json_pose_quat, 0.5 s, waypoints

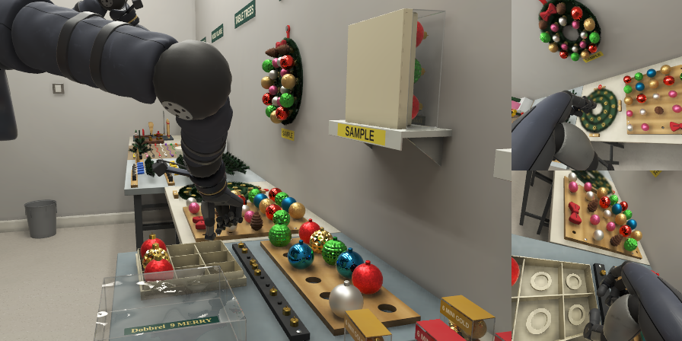R 467 -227 58, 0 1 -100, 86 51 0, 10, tips 17 29 106, 17 65 108, 7 43 74, -10 40 66, -22 40 59. L 559 170 427, 0 0 -100, -100 0 0, 96, tips 15 12 123, 21 -106 124, 4 -106 125, -13 -107 122, -28 -104 102. Base. Camera -111 -965 377, 68 72 -18, 73 -69 0
{"right": {"position": [0.467, -0.227, 0.058], "rotation": [0.002, -0.497, -0.867, -0.002], "gripper": 0.010, "thumb": [0.017, 0.029, 0.106], "index": [0.017, 0.065, 0.108], "middle": [0.007, 0.043, 0.074], "ring": [-0.010, 0.040, 0.066], "little": [-0.022, 0.040, 0.059]}, "left": {"position": [0.559, 0.170, 0.427], "rotation": [0.000, 0.707, -0.707, -0.001], "gripper": 0.096, "thumb": [0.015, 0.012, 0.123], "index": [0.021, -0.106, 0.124], "middle": [0.004, -0.106, 0.125], "ring": [-0.013, -0.107, 0.122], "little": [-0.028, -0.104, 0.102]}, "base": [0.000, 0.000, 0.000]}

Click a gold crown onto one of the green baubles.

{"right": {"position": [0.553, -0.224, 0.028], "rotation": [0.001, -0.542, -0.840, -0.002]}}
